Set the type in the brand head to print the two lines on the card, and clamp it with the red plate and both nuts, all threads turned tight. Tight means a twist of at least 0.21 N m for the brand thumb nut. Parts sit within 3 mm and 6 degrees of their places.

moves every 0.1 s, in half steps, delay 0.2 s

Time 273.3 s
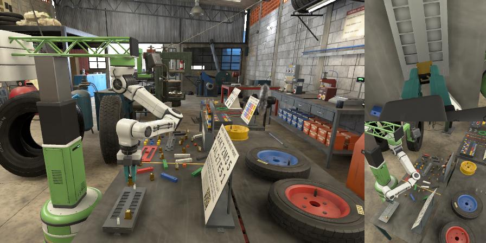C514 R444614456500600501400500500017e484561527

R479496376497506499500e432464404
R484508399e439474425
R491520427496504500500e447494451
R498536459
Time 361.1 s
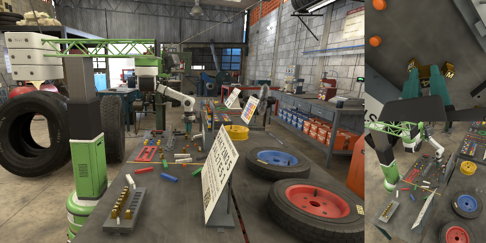C514 R514620656500600500416500554017e444532688

hold
hold
hold
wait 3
B500496500
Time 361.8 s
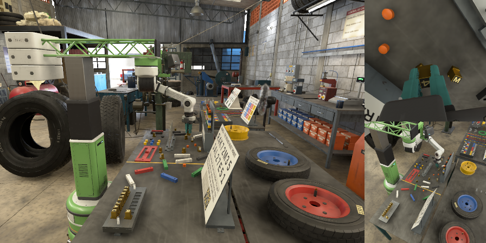C514 R514620653500600500416500555017e444532688

B500485500
R499498498 B500470500
R499498498 B500459500
B500455500
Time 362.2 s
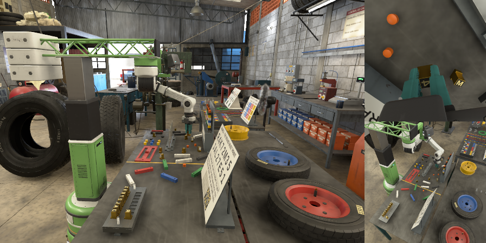C514 R514620646500600500416500555017e444532681

B500456500
B500462500
B500474500
B500488500
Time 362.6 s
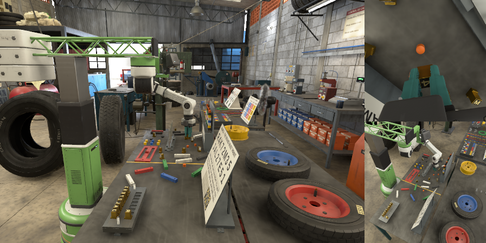C514 R513620628500600500416500555017e443532662

hold
hold
hold
hold
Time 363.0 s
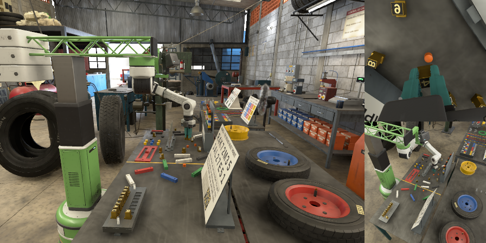C514 R512620625500600500417500555017e443532659

hold
R498494483500506500500
R494490461500514500500
R492484428500526500500
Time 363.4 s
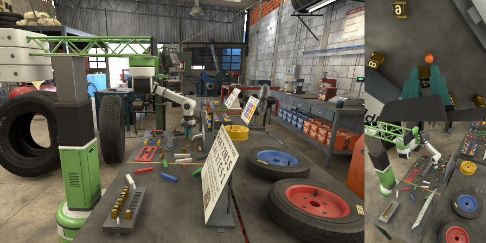C514 R512619624500600500417500556017e443532659

R487478402500536500500
R485474387500540500500
R481472384500542500500
R481472380500544500500e586516484
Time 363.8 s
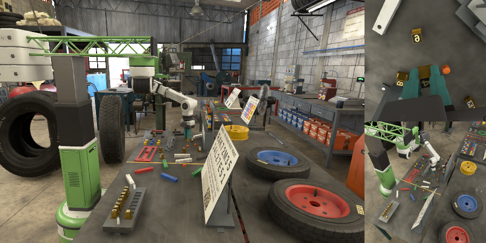C514 R510615605501600500433500574017e452531659

R479470376501546502500e603526474
R477470376501548502500e621522461
R474470375500548500500e633516448
R472472375498546501500
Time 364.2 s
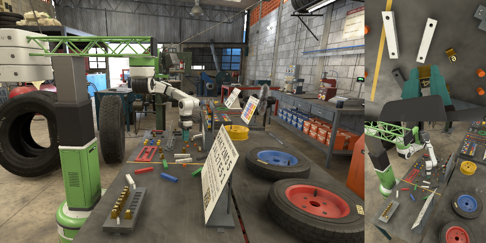C514 R505609578500600501462499593017e474535653

R473472377498544501500
R472474384500542500500
R472474389500542500500
R469476386498544501500
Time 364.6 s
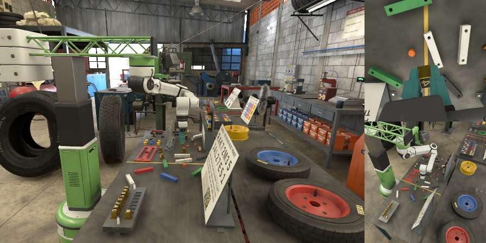C514 R500603552500600501495499600017e504539634

R466480381498546501500
R464490377500546500500
R461502376500548500500
R459510375500548500500
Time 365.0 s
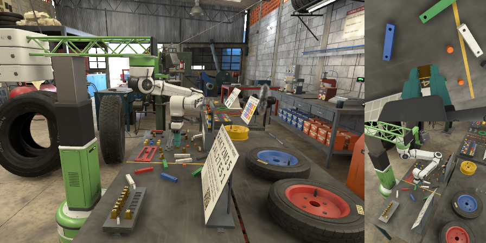C514 R494599531500600500524500597017e522541612

R457514376498548501500
R458516383498546501500
R460516386497544499500
R457518385497546499500
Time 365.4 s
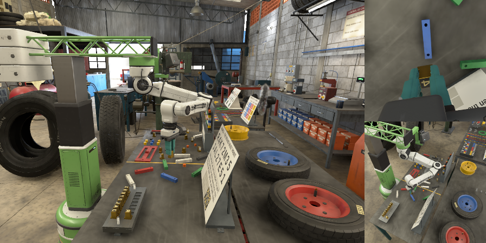C514 R484602501500600501560499580017e533545567

R453518381500548500500
R452518379500548500500
R450516380498546501500e460490377
R448516381497546499500
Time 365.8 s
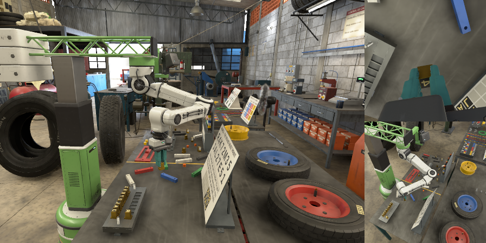C514 R473606476500600501584499555017e528546537

R448516381497544499500
R448518385498538501500
R452516392498532501500
R454518402497536499500
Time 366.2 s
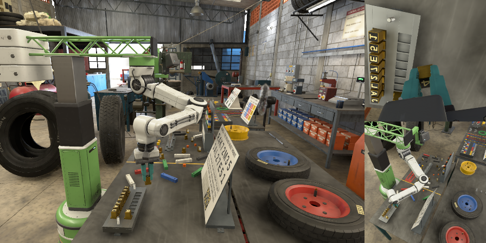C514 R462610451500600501597500526017e515545513

R459520413497540499500
R473520440498532501500
R488516466498522501500
R499508485
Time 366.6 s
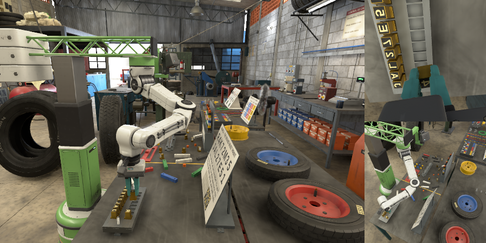C514 R452615433500600501600500501017e501545499

hold
hold
hold
hold
